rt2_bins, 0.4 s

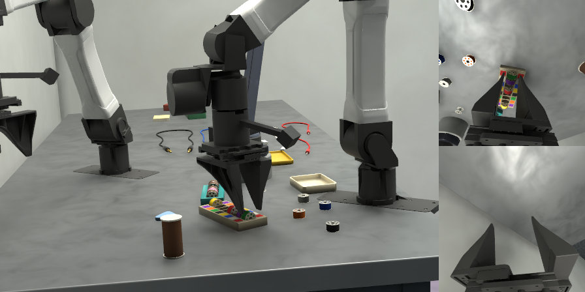R 388 -220 921, 0 0 -100, -2 100 0, 75. L 274 182 837, 0 0 -100, 91 -42 0, 29. Camera 1172 770 1137, -80 -57 -19, -57 82 -6

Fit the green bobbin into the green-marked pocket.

0 128 128 128 128 128 128 0 127 128 121 128 129 128 156
